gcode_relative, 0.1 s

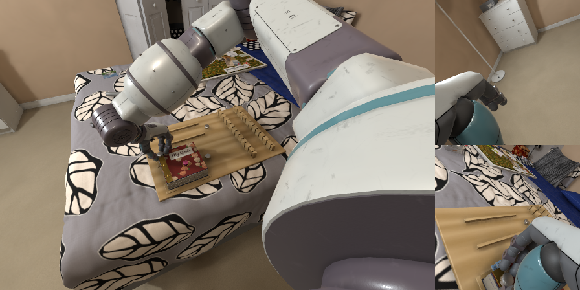R 633 -387 769, -1 -1 -100, 2 -100 1, 24, tips 20 35 153, 33 79 154, 9 80 154. L 790 339 1073, 0 0 -100, -100 0 0, 119, tips 22 14 152, 30 -130 154, 6 -130 154. Base. Head -60 45. Camera 204 -70 1297, 35 -61 -71, -87 -50 0

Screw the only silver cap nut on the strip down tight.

T1 G91 G1 X-0.2 Y-1.0 Z-0.3 A0.0 B0.1 C12.7 S24.3
